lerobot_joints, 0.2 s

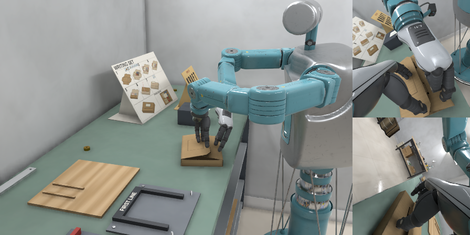R joints 100 -1 -104 95 64 -27 5, 401 213 54, 30 26 -92, -23 95 19, 50, tips 16 2 124, 15 91 126, 6 44 74. L joints 105 58 -99 109 103 -64 -22, 452 219 68, -13 19 -97, -31 92 22, 82, tips 15 2 124, 21 -95 124, 4 -95 125. Torso joints 255. Base. Camera 336 1349 583, 18 -92 -35, -98 -19 -1
{"right_j1.pos": 100.0, "right_j2.pos": -1.3, "right_j3.pos": -104.3, "right_j4.pos": 95.0, "right_j5.pos": 64.2, "right_j6.pos": -26.8, "right_j7.pos": 5.1, "right_grip.pos": 52, "right_thumb_x.pos": 15.5, "right_thumb_y.pos": 2.1, "right_thumb_z.pos": 124.5, "right_index_x.pos": 15.1, "right_index_y.pos": 90.6, "right_index_z.pos": 125.5, "right_middle_x.pos": 6.1, "right_middle_y.pos": 43.9, "right_middle_z.pos": 74.3, "left_j1.pos": 104.8, "left_j2.pos": 58.1, "left_j3.pos": -98.9, "left_j4.pos": 109.5, "left_j5.pos": 103.3, "left_j6.pos": -63.5, "left_j7.pos": -22.2, "left_grip.pos": 85, "left_thumb_x.pos": 15.3, "left_thumb_y.pos": 1.7, "left_thumb_z.pos": 124.5, "left_index_x.pos": 20.8, "left_index_y.pos": -94.7, "left_index_z.pos": 124.5, "left_middle_x.pos": 4.1, "left_middle_y.pos": -95.1, "left_middle_z.pos": 125.3, "t1.pos": 255.4, "forward.pos": 0.0, "left.pos": 0.0, "turn_left.pos": 0.0}

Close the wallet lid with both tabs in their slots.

{"right_j1.pos": 99.8, "right_j2.pos": -1.2, "right_j3.pos": -104.3, "right_j4.pos": 95.0, "right_j5.pos": 64.0, "right_j6.pos": -26.7, "right_j7.pos": 5.3, "right_grip.pos": 52, "right_thumb_x.pos": 18.5, "right_thumb_y.pos": 2.2, "right_thumb_z.pos": 124.5, "right_index_x.pos": 15.1, "right_index_y.pos": 90.5, "right_index_z.pos": 125.5, "right_middle_x.pos": 6.1, "right_middle_y.pos": 43.9, "right_middle_z.pos": 74.4, "left_j1.pos": 104.8, "left_j2.pos": 58.1, "left_j3.pos": -98.8, "left_j4.pos": 109.3, "left_j5.pos": 103.4, "left_j6.pos": -63.7, "left_j7.pos": -22.3, "left_grip.pos": 85, "left_thumb_x.pos": 15.2, "left_thumb_y.pos": 1.7, "left_thumb_z.pos": 124.4, "left_index_x.pos": 20.7, "left_index_y.pos": -95.7, "left_index_z.pos": 125.5, "left_middle_x.pos": 4.1, "left_middle_y.pos": -94.9, "left_middle_z.pos": 125.3, "t1.pos": 255.3, "forward.pos": 0.0, "left.pos": 0.2, "turn_left.pos": 0.0}
